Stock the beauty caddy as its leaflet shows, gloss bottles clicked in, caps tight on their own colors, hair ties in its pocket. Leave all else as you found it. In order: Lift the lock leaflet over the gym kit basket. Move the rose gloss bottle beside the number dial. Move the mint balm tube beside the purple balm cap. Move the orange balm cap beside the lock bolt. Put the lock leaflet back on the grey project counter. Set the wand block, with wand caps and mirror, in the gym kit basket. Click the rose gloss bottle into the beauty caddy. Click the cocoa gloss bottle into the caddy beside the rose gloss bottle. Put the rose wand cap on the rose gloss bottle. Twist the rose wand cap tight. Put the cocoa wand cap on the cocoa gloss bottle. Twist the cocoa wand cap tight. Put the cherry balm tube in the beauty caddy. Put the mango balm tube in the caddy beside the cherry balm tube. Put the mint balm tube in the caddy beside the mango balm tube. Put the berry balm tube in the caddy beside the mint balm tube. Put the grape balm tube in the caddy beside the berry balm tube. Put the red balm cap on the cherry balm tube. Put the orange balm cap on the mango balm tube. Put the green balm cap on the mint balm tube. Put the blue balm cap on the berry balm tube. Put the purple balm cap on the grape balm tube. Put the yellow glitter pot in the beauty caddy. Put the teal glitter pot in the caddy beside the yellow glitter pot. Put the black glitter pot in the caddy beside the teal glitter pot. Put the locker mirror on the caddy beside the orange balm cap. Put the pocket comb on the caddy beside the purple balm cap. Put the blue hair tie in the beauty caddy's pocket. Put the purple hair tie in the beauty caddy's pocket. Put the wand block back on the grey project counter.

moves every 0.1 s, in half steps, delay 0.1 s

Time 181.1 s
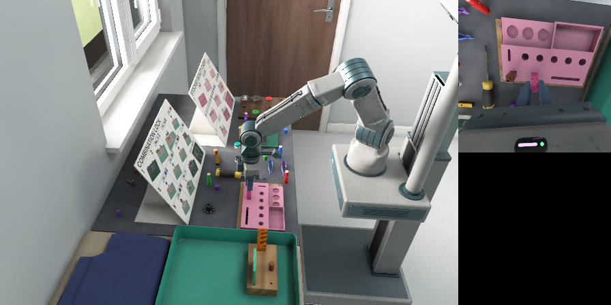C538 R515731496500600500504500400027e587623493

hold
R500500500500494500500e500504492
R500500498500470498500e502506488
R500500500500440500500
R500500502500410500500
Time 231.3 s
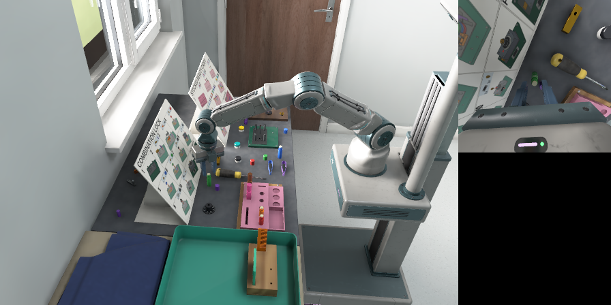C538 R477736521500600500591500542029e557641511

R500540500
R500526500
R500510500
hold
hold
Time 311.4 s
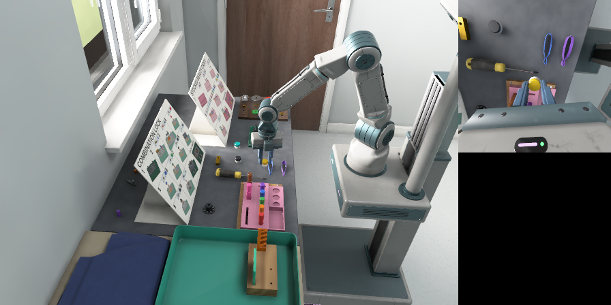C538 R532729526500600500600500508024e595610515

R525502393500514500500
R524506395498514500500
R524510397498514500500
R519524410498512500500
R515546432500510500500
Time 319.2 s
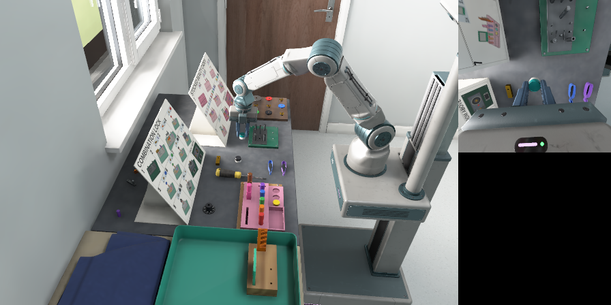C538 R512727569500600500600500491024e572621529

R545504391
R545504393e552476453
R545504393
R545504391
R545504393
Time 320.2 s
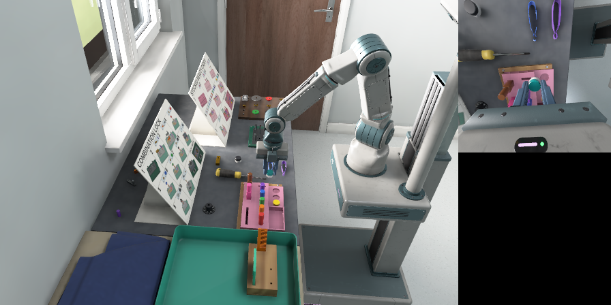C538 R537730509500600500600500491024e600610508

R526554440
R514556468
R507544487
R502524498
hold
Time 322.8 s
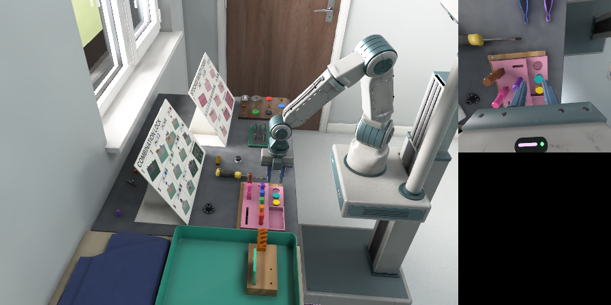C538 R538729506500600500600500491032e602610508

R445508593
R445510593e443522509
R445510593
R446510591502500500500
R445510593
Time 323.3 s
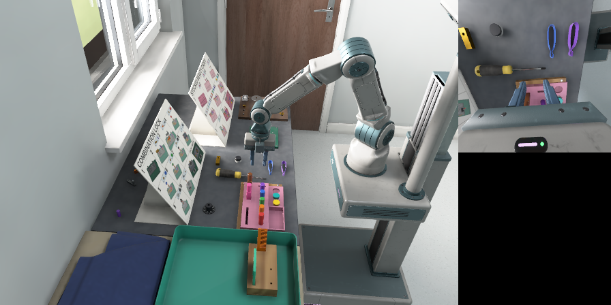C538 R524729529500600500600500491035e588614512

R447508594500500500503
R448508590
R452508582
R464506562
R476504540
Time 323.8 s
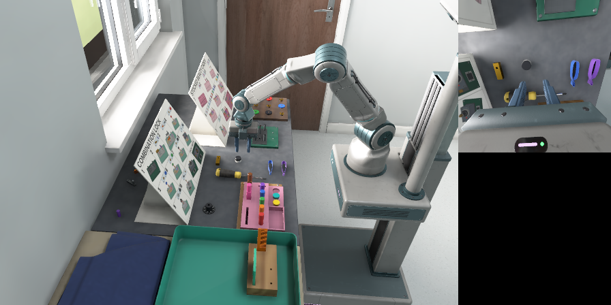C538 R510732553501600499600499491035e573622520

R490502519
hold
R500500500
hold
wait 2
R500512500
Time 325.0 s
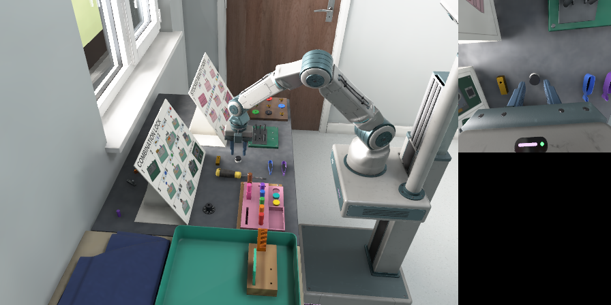C538 R506744559501600500600499491038e564629524

R500526500
R500518500
hold
hold
hold
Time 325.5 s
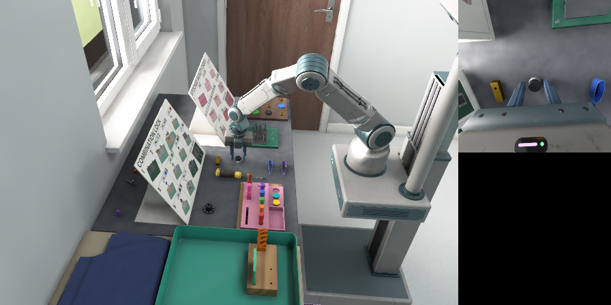C538 R506748559500600500600500491038e562631524

R500500500502500500462
hold
R500500500500500500500
hold
R500492500
R500476500
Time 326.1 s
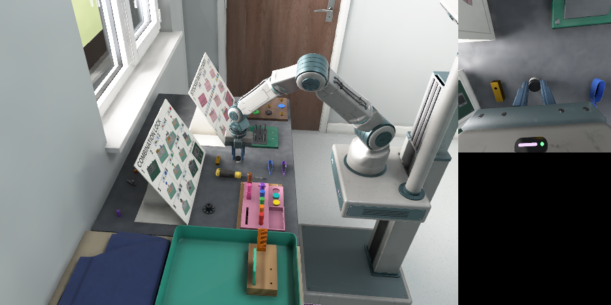C538 R506748559500600500600500491024e562631524

R500450498
R502424498
R511416486
R525426466
R542450443
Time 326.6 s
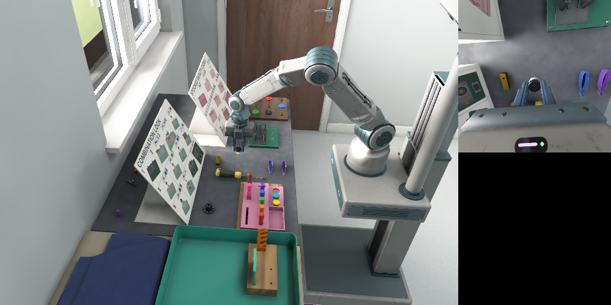C538 R507734557500600500600500491024e570624523

R556478423
R564498410
R567506407
R567506407
R564506409
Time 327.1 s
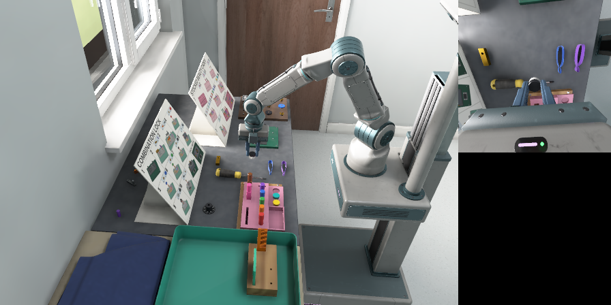C538 R522728537500600500600500491024e587614515

R564506409e554482476
R564510410e552486475
R558526422
R542548441
R525556464
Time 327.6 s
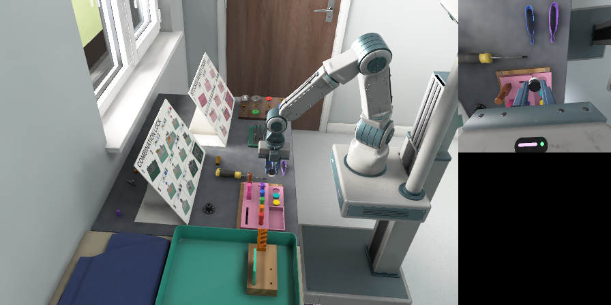C538 R538731514500600501600500491024e600610509

R511550484
R503532496
R500514502
hold
hold
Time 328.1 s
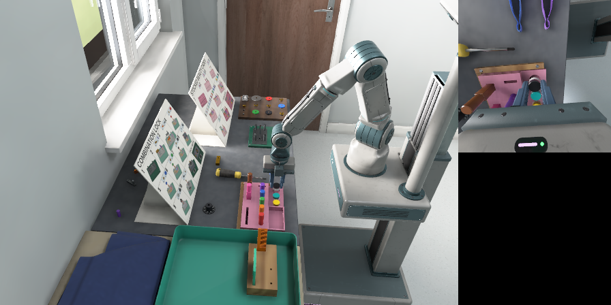C538 R542742509500600501600500491024e595613504

R500500500
R500504500
R500512500
R502516500
R500514500
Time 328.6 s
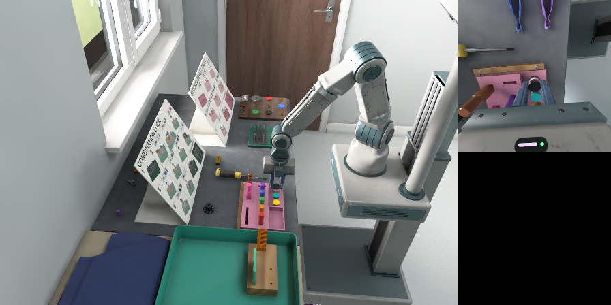C538 R542743509500600500600500491024e595614504

R500512500
R500512500
R500508500
hold
hold
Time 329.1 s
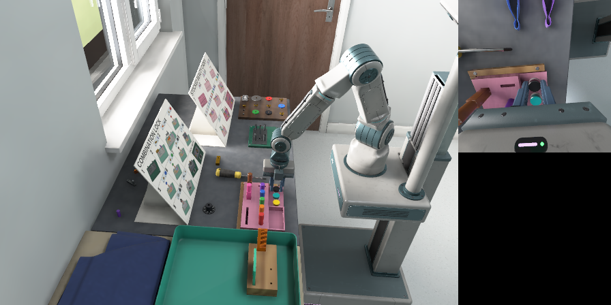C538 R542746509500600500600500491024e592615503

R500500500500500500510
R500500500500500500508
R500498500
R500484500
R500466500
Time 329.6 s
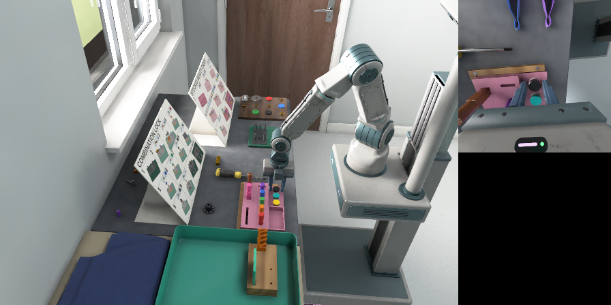C538 R542746509500600500600500491032e592615503

R500440492
R494422478
R487426451
R480442425500500500497
R473460405
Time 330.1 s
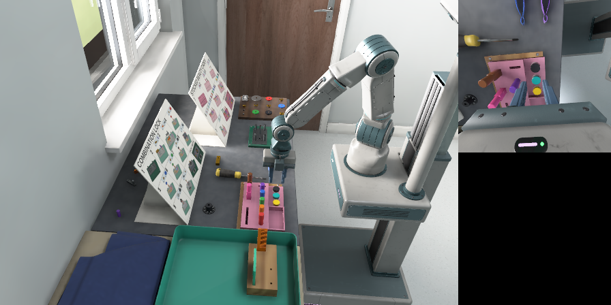C538 R540729502500600500600500491030e603610506

R471472397
R469478394
R469478394
R471478395
R471478395498500500497
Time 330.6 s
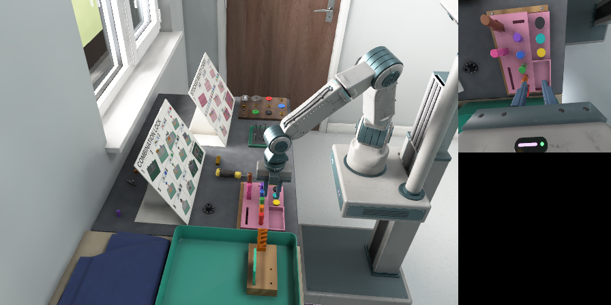C538 R532722475500600501600500491029e603614496

R471478395e488536447
R471476397
R471476397
R471478395498498500500
R469478396
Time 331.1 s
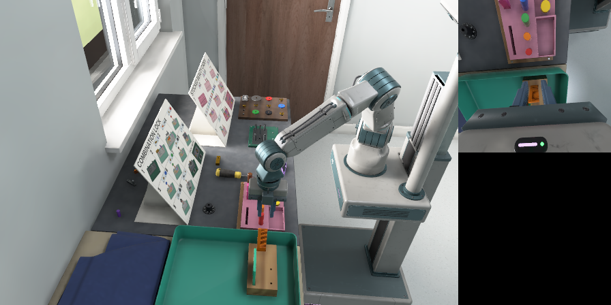C538 R524715447500600501600500491026e599624482

R471478397500498500497
R471480397500500500497
R472488401
R477514420
R482538446
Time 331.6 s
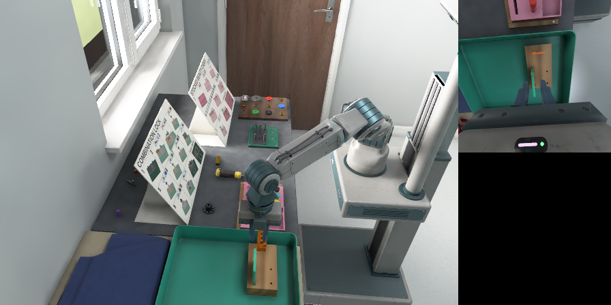C538 R516712418501600501600499492023e587645469

R491546472
R496538489
R500520498
R500508500
hold
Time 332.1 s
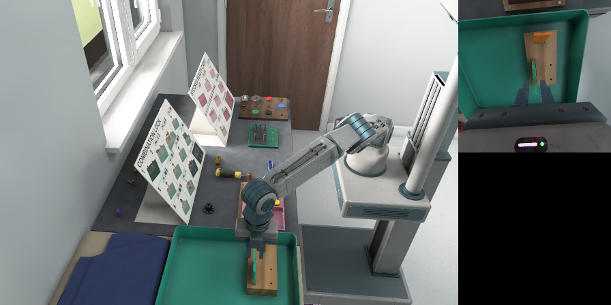C538 R515720414501600501600499492023e584650467

hold
R500512500
R502526500
R502538500
R500538500
R500530502
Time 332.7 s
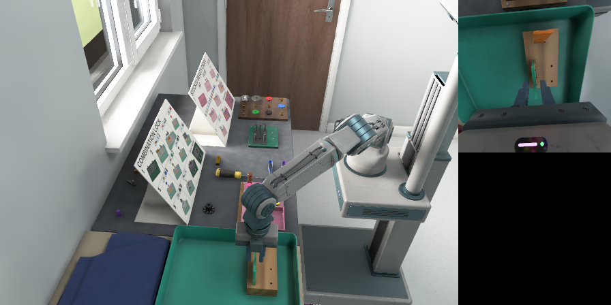C538 R515725414500600500600500492023e584651466

R500520502
hold
hold
R500500500
hold
R500500500500500502477
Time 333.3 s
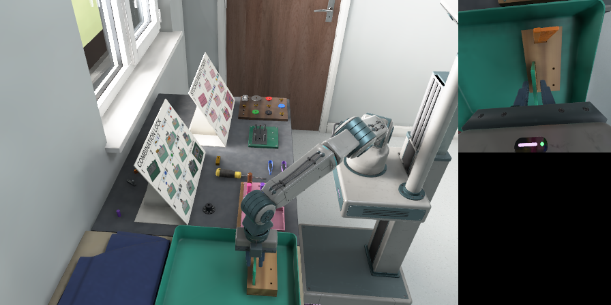C538 R515730415500600500600500492023e584653465

hold
hold
hold
R500496500
R500484500
R500468500
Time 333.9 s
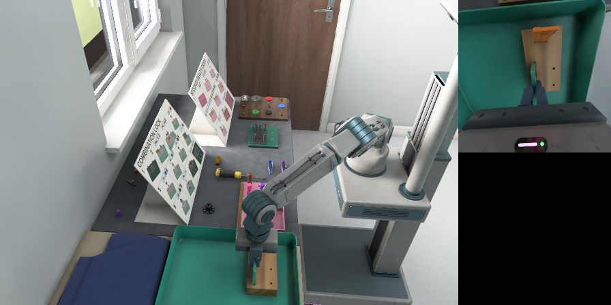C538 R515730414500600500600500492006e585652465

R500448502
R500432502
R500426502
R502426500
R502426500
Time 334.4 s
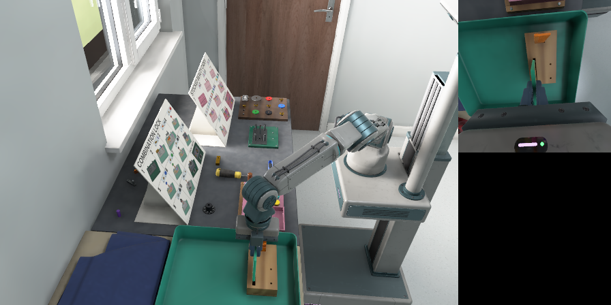C538 R515714415499600500600501492006e585648468

R502426502
R499430514
R498438530
R497464558e520454522
R497492581e531442528
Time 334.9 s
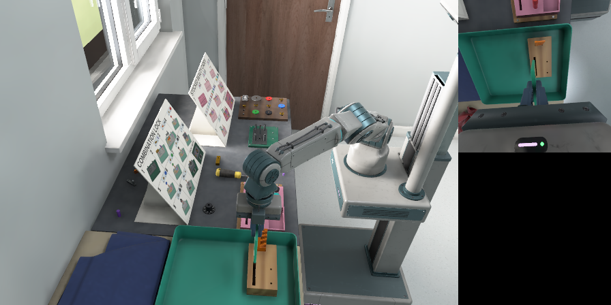C538 R515696419499600500600501492006e586641473

R496514595e532440535
R494526603e525446537
R494530605e519454536
R496530603
R496530603
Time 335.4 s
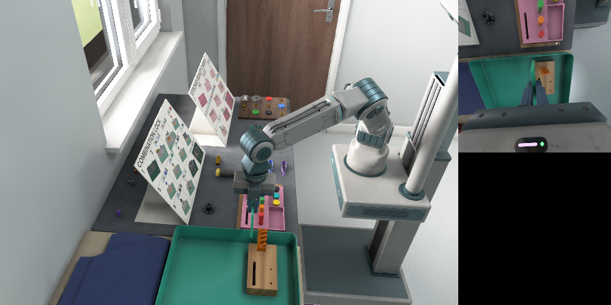C538 R514701442500600500600500492006e592629481

R496530603
R495534599500502498500
R495540591
R495554568
R498562544
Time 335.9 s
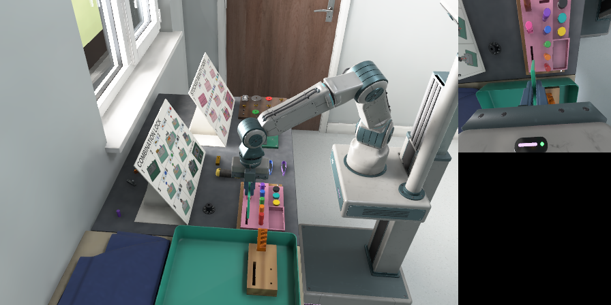C538 R513710468501600500600499491006e592622490

R500556522
R500540508
R500520502
hold
hold
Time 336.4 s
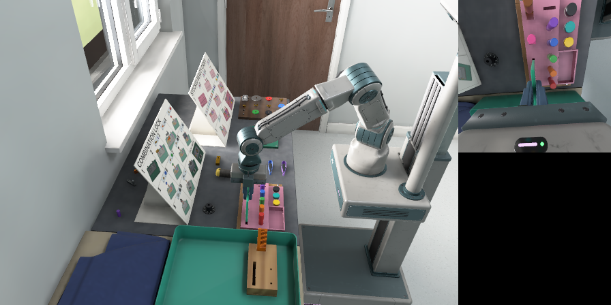C538 R512722474501600500600499491006e589624490

hold
R500508500
R500516502
R500516502
R500514502
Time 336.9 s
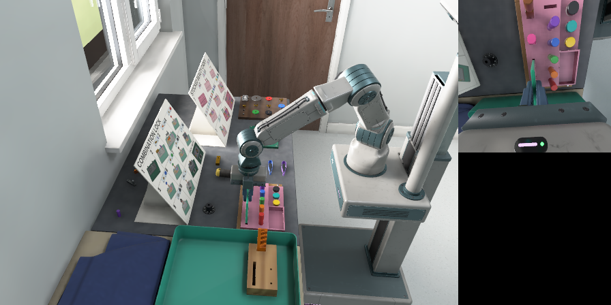C538 R512725475501600500600499491006e588625489

R500518500500500502500
R500524500
R500522500
R500516500
R500508500
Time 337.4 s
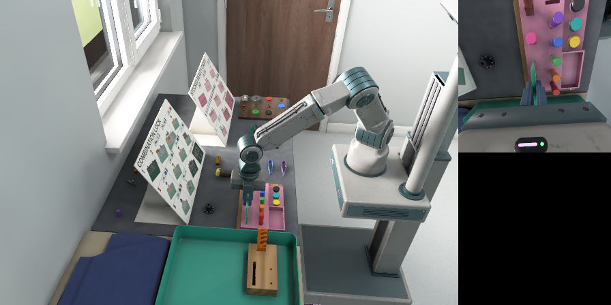C538 R512730475500600500600500491006e587626489

hold
hold
R500502500500500500511
hold
hold
hold
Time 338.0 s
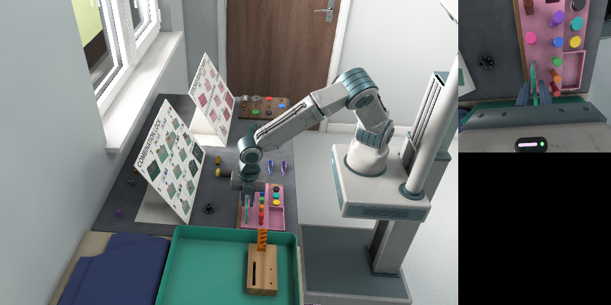C538 R512731475500600500600500491017e587627488

R502490500
R500474500
R502454492500490500500
R504436478500474500500
R509438463500456500503
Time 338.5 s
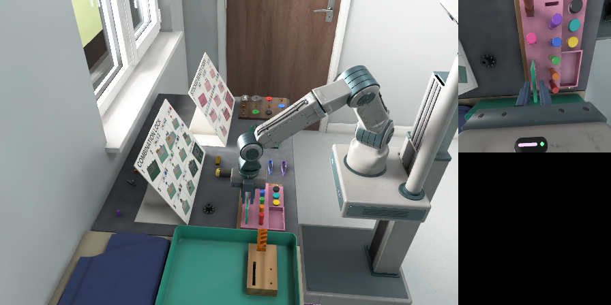C538 R513724473500600500600500496017e589623490

R512460449500442500500
R511482443502434500500
R512492439502432500500e502506488
R514494439500430500503e500508488
R514494439500430500500
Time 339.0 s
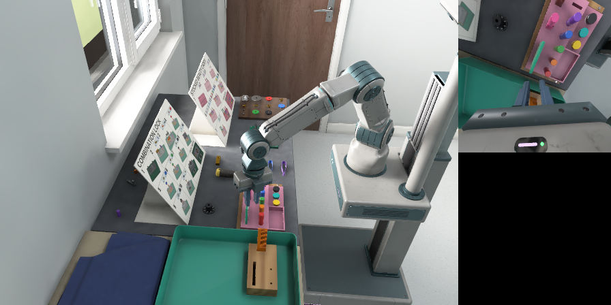C538 R515716461500600501590500544020e591623490

R513494441500432500500
R513494441500432500500
R513494441500432500504
R511494441500432500500
R510494447500438500500
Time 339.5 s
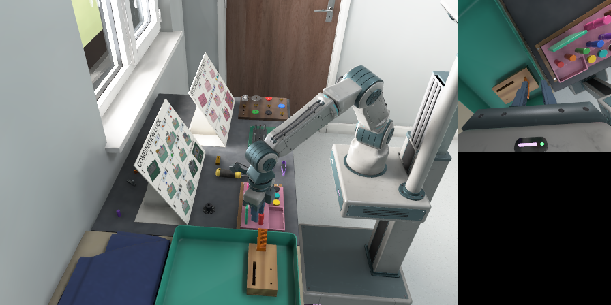C538 R519714445500600501545500589027e590625488

R510496457500450500500
R508496471498466500500
hold
R500500498
R500500502500500500500
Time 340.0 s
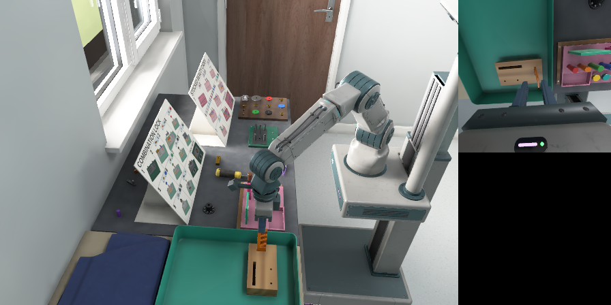C538 R521713435500600500508500600027e588628486

hold
R500508502
R502522502
R504534501
R502540500
R500536500
